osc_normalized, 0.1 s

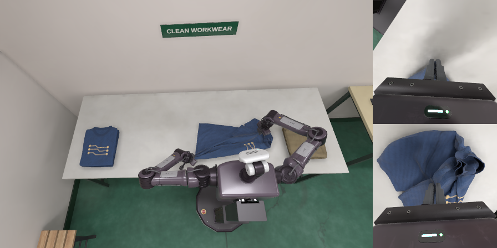R 478 -271 87, 0 0 -100, -94 -34 0, 4. L 282 279 47, 18 -18 -97, 71 71 0, 4. Base. Camera -136 266 1554, 44 3 -90, -1 -100 -4

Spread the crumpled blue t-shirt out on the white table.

[-0.012, -0.007, 0.042, -0.001, -0.002, -0.011, 0.88, 0.000, 0.000, 0.000, 0.000, 0.000, 0.000, 0.99, 0.000, 0.000, 0.000]
